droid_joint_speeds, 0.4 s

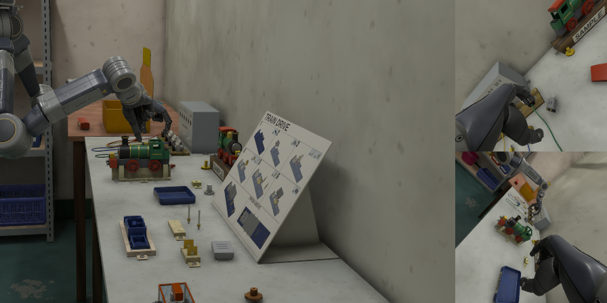R joints 65 37 -55 99 77 -88 -70, 469 -217 203, 30 14 -94, 21 96 20, 32, tips 14 14 124, 15 79 125, 6 43 74, -10 40 66, -21 39 60. L joints 39 35 -33 74 20 -65 -12, 602 338 101, 2 11 -99, -100 7 -2, 60, tips 14 -9 124, 23 -84 125, 6 -84 125, -10 -40 66, -22 -40 59. Torso joints 653. Base. Camera 256 -1803 517, 28 94 -22, 96 -27 5

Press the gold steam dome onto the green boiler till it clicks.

[0.00, 0.00, 0.00, 0.00, 0.00, 0.00, 0.00, 0.67, 0.000, 0.000, 0.000, 0.000, 0.000, 0.000, 0.000, 0.000, 0.000, 0.000, 0.000, 0.000, 0.000, 0.000, 0.000, -0.01, 0.17, 0.17, -0.62, -0.27, 0.33, 0.73, 0.37, 0.000, 0.000, 0.000, 0.000, 0.000, 0.000, 0.000, 0.000, 0.000, 0.000, 0.000, 0.000, 0.000, 0.000, 0.000, -0.002, 0.000, 0.000, 0.000]
